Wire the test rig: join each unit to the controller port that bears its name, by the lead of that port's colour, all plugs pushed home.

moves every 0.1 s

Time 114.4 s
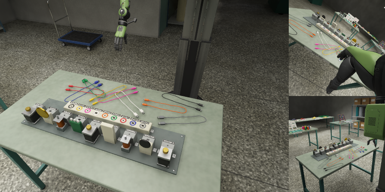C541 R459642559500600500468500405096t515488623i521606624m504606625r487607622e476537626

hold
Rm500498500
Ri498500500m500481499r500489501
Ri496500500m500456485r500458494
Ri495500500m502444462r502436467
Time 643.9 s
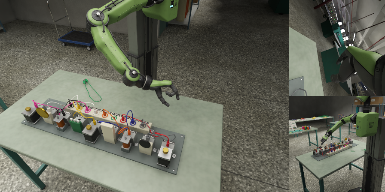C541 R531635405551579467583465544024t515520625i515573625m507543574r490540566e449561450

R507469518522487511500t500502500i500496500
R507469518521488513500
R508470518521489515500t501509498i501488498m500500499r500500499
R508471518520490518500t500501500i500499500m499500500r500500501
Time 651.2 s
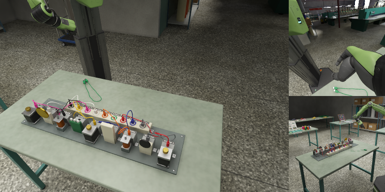C541 R388598511472580553591505541016t515525624i515569625m506543574r490540566e353515520

hold
hold
R501502500
R501506500e500506500
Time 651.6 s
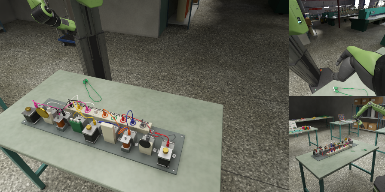C541 R388599511471580552591505541016t515525624i515569625m506543574r490540566e353515520

R500510500e500511500
R500513500e499514500
R500516500e500516500
R500520500e500520500
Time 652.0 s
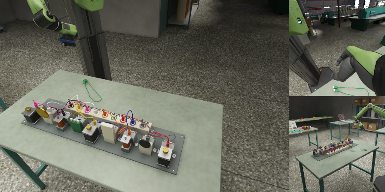C541 R388604511472580553591505541016t515525624i515569625m506543574r490540566e353521520

R501523500e500522500
R501526500e501524499
R500528500e501524499
R500526500e501523499
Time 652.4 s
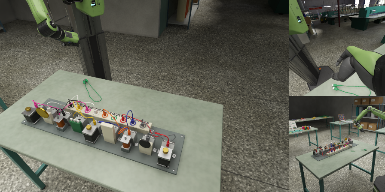C541 R388617511471580552591506541016t515525624i515569625m506543574r490540566e353532520

R501522500e500522500
R501522500e500521500
R501522500e500522500
R501522500e500522500
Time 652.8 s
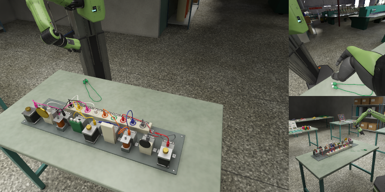C541 R388627511471580552591506541016t515525624i515569625m506543574r490540566e353542520

R501523499e500522500
R501524500e500522500
R501522500e500522500
R501521500e500522500
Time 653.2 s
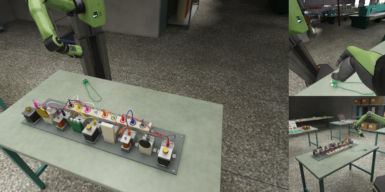C541 R388637511471580552591506541016t515525624i515569625m506543574r490540566e353551520

R500522499e500522500
R500523500e500523500
R501523500e500522500
R501523500e500522500
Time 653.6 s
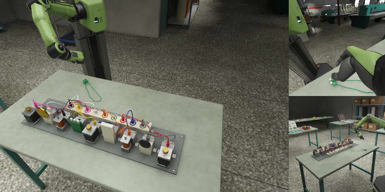C541 R388646511471580552591506541016t515525624i515569625m506543574r490540566e353561520

R501523500e500522500
R501523500e500522500
R501522500e500522500
R500522499e500522500
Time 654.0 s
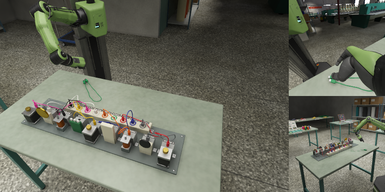C541 R388657511471580552591506541016t515525624i515569625m506543574r490540566e353571520

R500523499e500522500
R501523500e500522500
R501523500e500522500
R501522500e500522500
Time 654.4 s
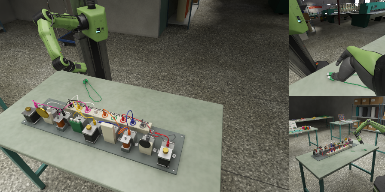C541 R388667511471580552591506541016t515525624i515569625m506543574r490540566e353581520

R501522500e500522500
R501523500e500522500
R500523500e500522500
R500522500e500522500
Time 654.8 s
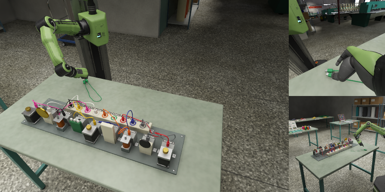C541 R388677511471580552591505541016t515525624i515569625m506543574r490540566e353591520

R501519500e499521501
R501515500e499518501
R500511500e500513501
R500508500e500508500
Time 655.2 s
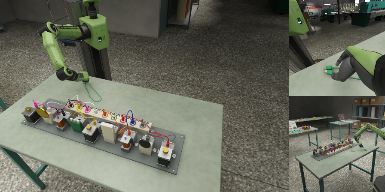C541 R388683511472580553591505541016t515525624i515569625m506543574r490540566e353599520

hold
hold
R500501501
R499507504500501497500
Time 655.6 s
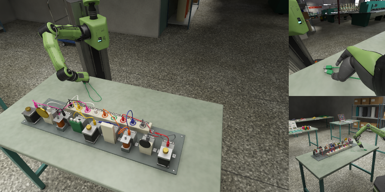C541 R388684511472580553591505541016t515525624i515569625m506543574r490540566e353600520

R498512508500502494500
R497515507
R497516506499500498500
R499515504
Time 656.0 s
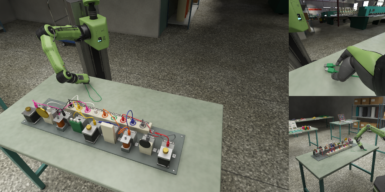C541 R387689514477582553592500540016t515525624i515569625m506543574r490540566e349603520

R500512503
R498508504
R498505505502500501500
R498502506503500501500
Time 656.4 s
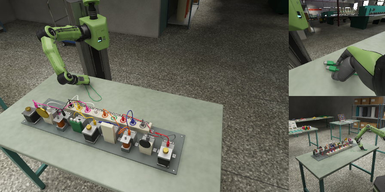C541 R387693516477581553592500540016t515525624i515569625m506543574r490540566e349605519

R498501506503500501500
R498502504
R499502501i500501500
hold
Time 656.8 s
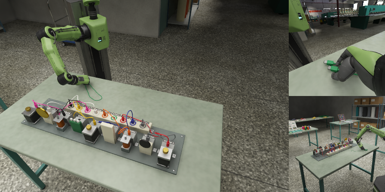C541 R386694517476580555592500540016t515525624i515569625m506543574r490540566e349605519

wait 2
Rt500504500i500496500
Ri500495500
Rt500504500i500495500
Rt499504500i500495500
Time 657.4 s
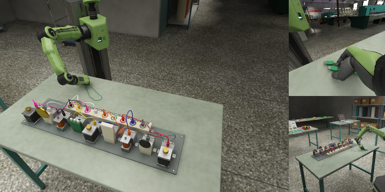C541 R386694517476580555592500540012t516528624i515566626m506543574r490540566e349605519

Rt499504500i500495500
Rt499504500i500494500
Rt499504500i500494500
Rt499504500i501494500
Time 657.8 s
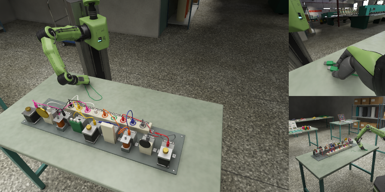C541 R386694517476580555592500540006t516531625i515560626m506543574r490540566e349605519

Rt500505499i501495498r500500499
Rt500512496i502488495m500500497r500500497
Rt501519493i503482492
R500501501t500514495i502487495m500500497r500500497
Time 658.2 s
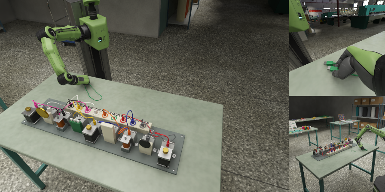C541 R386694517476580555592500540004t516532624i516558625m506544572r490540564e349605519

Rt500508497i501493497m500500497r500500497
Rt500509497i501491497m500500497r500500497
Rt500508498i501492498m500500497r500500497
Rm500500497r500500497
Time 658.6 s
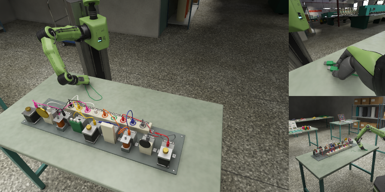C541 R386694517476580555592500540004t516532624i516558625m507544569r490540561e349605519

Rt500509498i501491497m500500497
R500500500t500513496i502488495m500500497r500501497
R500495500t501515496i503486495m500500497e500495500
R500487500t501513496i502488496m500500497e500487500
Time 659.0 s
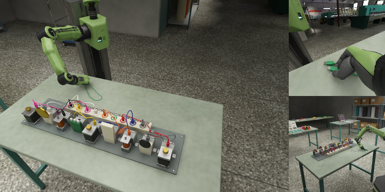C541 R386693517476580555592500540004t515532624i516558625m507544566r490541557e349605519

R500479500t501508498i501493498r500501499e500480500
R500476501i501492497m500501498e500478500
R500478501r499501499e500478500
R500484500e500483499
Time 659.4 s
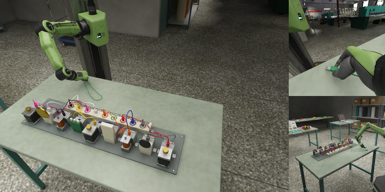C541 R386683517476580555592500540004t516532624i516559625m507545563r490542556e349595519

R500492500e500491500
hold
R500500500
R500500500
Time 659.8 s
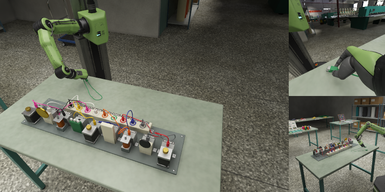C541 R386682517476580555592500540004t516532624i516559625m507545563r489543556e349593519

hold
hold
B508500500
B523500500
B538500501
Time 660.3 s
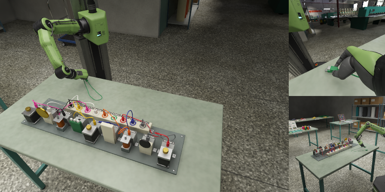C541 R388681515476580555592500540004t516532624i516559625m507545563r489543556e351593516

B548500501
B551500501
B546500501
B534500501
